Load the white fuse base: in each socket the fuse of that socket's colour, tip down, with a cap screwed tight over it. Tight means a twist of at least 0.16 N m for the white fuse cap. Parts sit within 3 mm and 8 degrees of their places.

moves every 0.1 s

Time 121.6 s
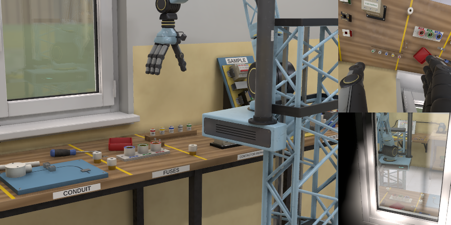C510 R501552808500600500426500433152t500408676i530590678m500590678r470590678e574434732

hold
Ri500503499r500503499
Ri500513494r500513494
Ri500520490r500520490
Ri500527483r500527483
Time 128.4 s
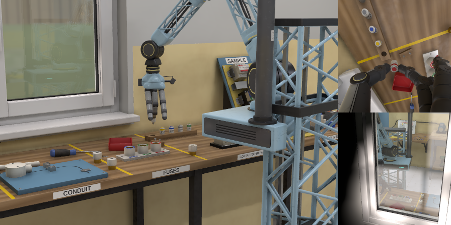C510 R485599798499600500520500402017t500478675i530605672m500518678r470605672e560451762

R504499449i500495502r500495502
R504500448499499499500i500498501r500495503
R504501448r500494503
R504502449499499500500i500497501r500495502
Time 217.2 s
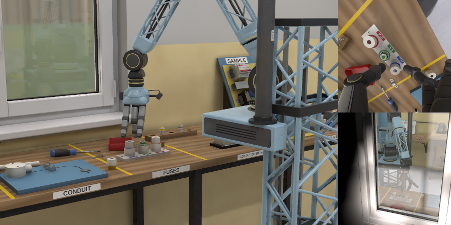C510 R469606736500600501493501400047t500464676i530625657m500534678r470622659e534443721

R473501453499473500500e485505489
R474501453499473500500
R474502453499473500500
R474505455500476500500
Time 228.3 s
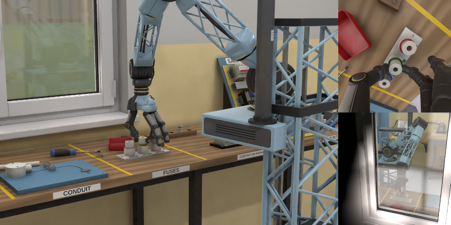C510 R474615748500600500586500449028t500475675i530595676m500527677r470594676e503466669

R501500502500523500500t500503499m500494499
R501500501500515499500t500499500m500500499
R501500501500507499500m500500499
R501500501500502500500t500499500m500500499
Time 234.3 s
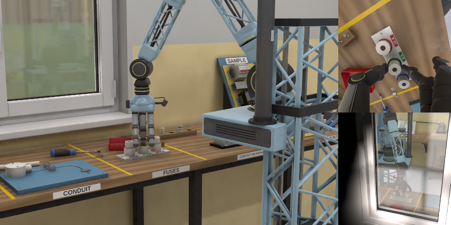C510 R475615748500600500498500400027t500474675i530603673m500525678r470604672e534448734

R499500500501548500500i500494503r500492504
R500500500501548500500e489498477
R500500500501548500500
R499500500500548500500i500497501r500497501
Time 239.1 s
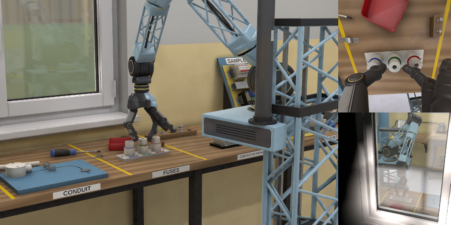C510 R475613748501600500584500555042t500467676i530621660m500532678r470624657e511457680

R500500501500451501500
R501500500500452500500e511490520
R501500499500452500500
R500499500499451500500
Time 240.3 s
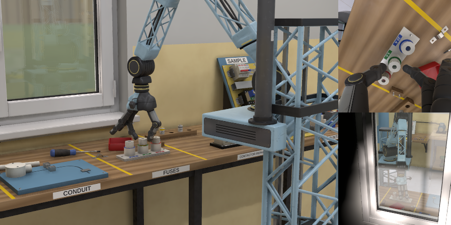C510 R475613748500600500406500534042t500467676i530621660m500532678r470624657e525447709

R500500500499451500500
R500500500499452500500
R500500501499452501500
R500500500500452501500
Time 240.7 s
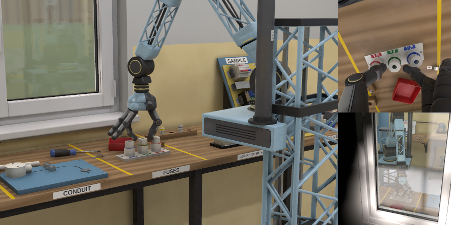C510 R475613748500600500408500461042t500467676i530621660m500532678r470624657e528446718

R501500500500451500500
R501499500500451500500e508500516
R500499501499452500500
R500500500499452500500
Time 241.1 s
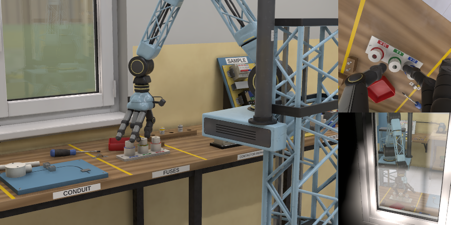C510 R475613748500600500458500409042t500467676i530621660m500532678r470624657e532446725

R500500500500451500500
R500500500500451500500
R500500500499452500500
R500501501499452500500e508503519
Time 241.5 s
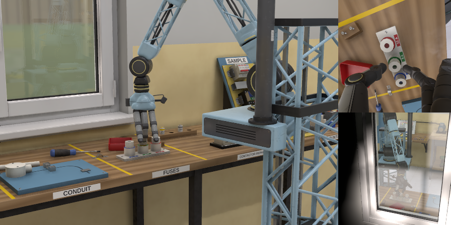C510 R475613748500600500530500405042t500467676i530621660m500532678r470624657e536447734

R500502501499452500500
R500503499500451500500
R500505500500452501500t500501500i500503497
R500505500499458501500t500504500m500496500
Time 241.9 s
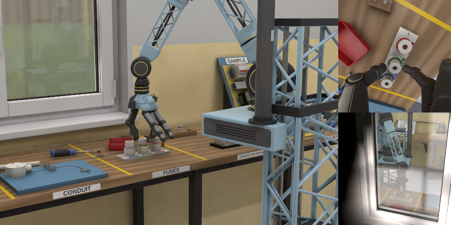C510 R475615748500600500586500449041t500467676i530621660m500532678r470624657e539449743

R500505500499466500500t500505500
R500504500500478500500t500505500m500495500
Rt500505500m500496500
Rt500505500m500496500
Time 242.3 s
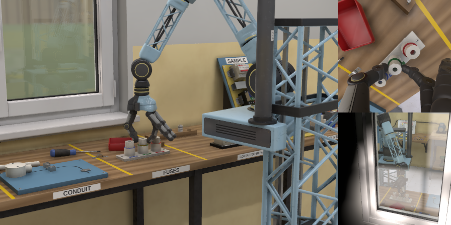C510 R475616748500600500596500474031t500473676i530620661m500527678r470624657e540451748

Rt500505500m500501500
Rt500505498i500503497m500492497
R500500500500509500500t500513495i500500499m500479492r500496503
R501500500500521500500t500520492i500497503m500468487r500492507
R501500500500533500500t500520492i500495504m500468487r500493506
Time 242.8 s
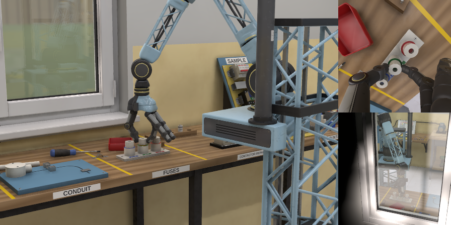C510 R475616748500600500591500459027t500475675i530617664m500525677r470621661e539451746

R500499500500542500500t500521492i500494504m500468487r500492506
R500499500500547500500i500494504r500491506
R500500500501548500500i500494504r500493505
R500500500501548499500i500492505r500492505
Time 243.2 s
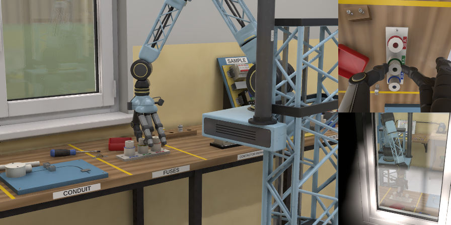C510 R475616748500600500546500411026t500475675i530610669m500525677r470610668e535449738

R500500500500548499500r500492505
R500500500500548500500
R500500500501548500500i500496502r500495503
R500500500501548500500
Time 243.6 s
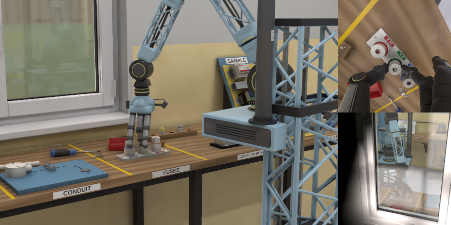C510 R475616748500600500475500403026t500475675i530603673m500524677r470603673e531448731

R500500500500548500500e490499478
R500500500500548500500i500497501r500498501
R499500500501548500500
R500500500501548500500i500496501
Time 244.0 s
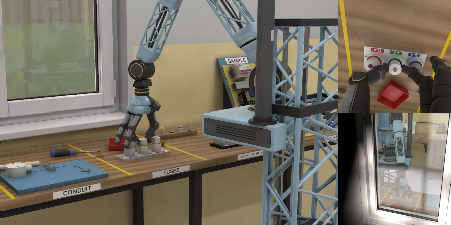C510 R475616748500600500417500445026t500475675i530599675m500524677r470600674e528447722

R499500500501548499500i500496502r500499500
R499500500500548499500
R500500500500548500500r500498500
R500500500501548500500r500497501
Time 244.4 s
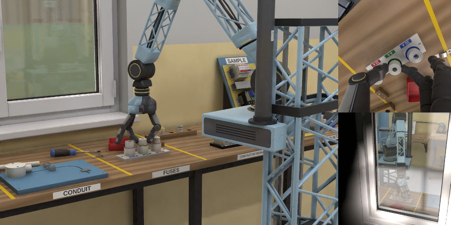C510 R475616748500600500401500514026t500475676i530595676m500524677r470598675e524448714

R500500500501548499500m500469487r500496501
R500500500500548499500e488504477
R500500501500548500500
R500500500501548500500
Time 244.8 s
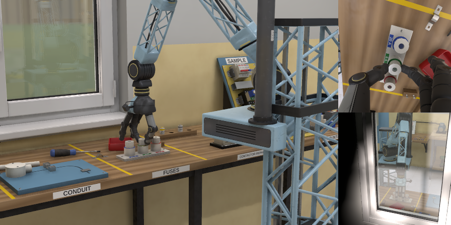C510 R475616748500600500436500577026t500475676i530595676m500524677r470594676e519450705

R500500500501548500500
R500500501500548499500
R500500501500548499500
R500500501501548500500
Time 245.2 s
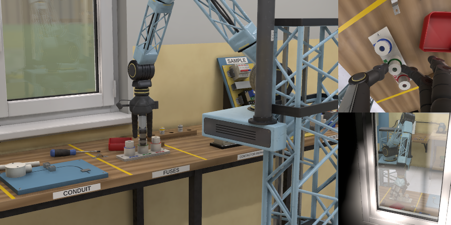C510 R475616748500600500503500600026t500474676i530595676m500524677r470594676e515452696

R500500500501548500500e489510475
R500500500500548500500
R500500500500548500500
R501500501501548500500
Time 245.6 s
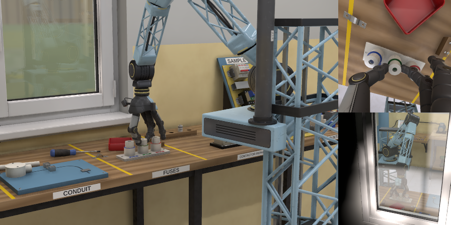C510 R475616748500600500569500572026t500475676i530595676m500524677r470594676e511456686

R501500500501548499500e486515473
R501501500500549500500
R501501501500549501500
R501500501500549501500e489516477
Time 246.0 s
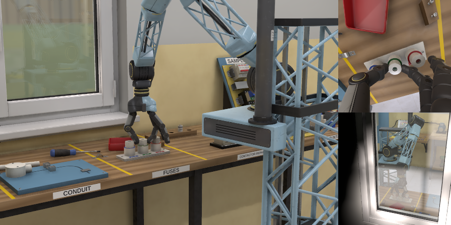C510 R475616747500600500600500510026t500474676i530595676m500524678r470594676e506462675

R500500503501548500500
R501500503500543500500
R501500501500536500500t500521492m500470488
R502500503500528500500t500510496m500485495
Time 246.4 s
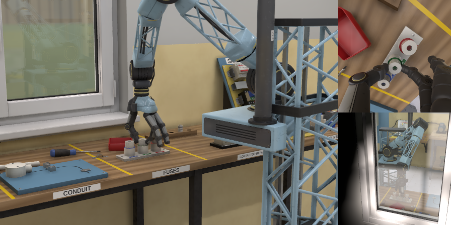C510 R474616747500600500586500450026t500475676i530595676m500524678r470594676e502469667

R503500503500520500500t500499500m500500501
R502501501500512500500m500501500
Rt500499500
Rm500500499
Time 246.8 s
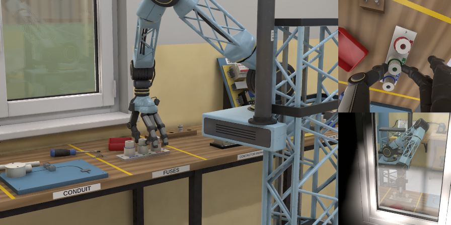C510 R475616748500600500575500434031t500472676i530595676m500526678r470594676e501470665

Rt500498500i500504498m500501500r500504498
Rt500494500i500507497m500505500r500507497
R500500500t500493500i500517491m500507500r500515492
Rt500495500i500516490m500504500r500516491
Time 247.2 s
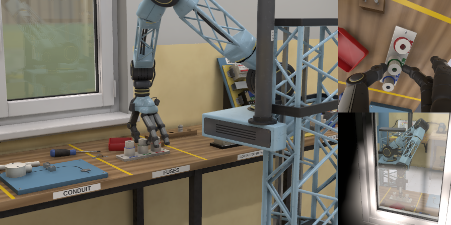C510 R475617748500600500575500434039t500468676i530604672m500531678r470602672e501471665

R500497500t500498500i500513491r500515490
R500490501i500510492r500512492e504498494
R501480500t500498500i500511491m500502500r500509493e509493491
R501468499t500494500m500505500r500507495e518485490
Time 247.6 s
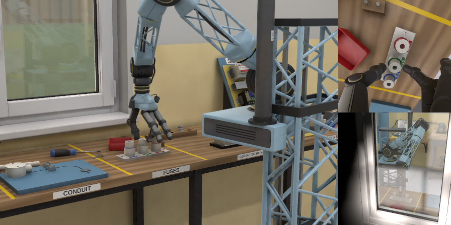C510 R475612748500600500575500434043t500465676i530619661m500532678r470619661e503469663

R504459498t500491500m500509500r500506496
R510455495t500489500i500502498m500511500
R517456491t500491500m500509500
R523462488500501499500
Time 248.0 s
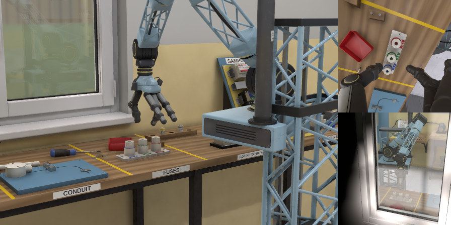C510 R479594746499600500575500434065t500455676i530624657m500543678r470624658e516458658

R525470488r500501499
R521481489500500499500
R514489493r500502498
R506495496
